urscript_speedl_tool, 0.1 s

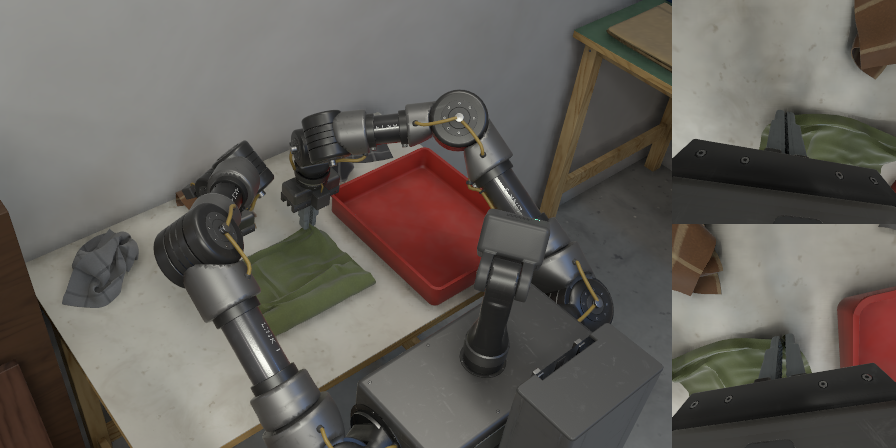R -19 1169 1232, -5 100 6, 80 0 60, 7. L -178 1167 1114, -5 100 7, 80 0 60, 2. Base. Camera 1212, 2 69 72, 100 -3 0

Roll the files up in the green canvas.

speedl(in_tool([-0.038, 0.004, -0.090, 0.02, 0.23, 0.01]), a=5) # right
rq_move(237) # right
speedl(in_tool([-0.043, 0.002, -0.088, -0.01, 0.25, 0.00]), a=5) # left
rq_move(255) # left
set_base([0.000, 0.000, 0.00])
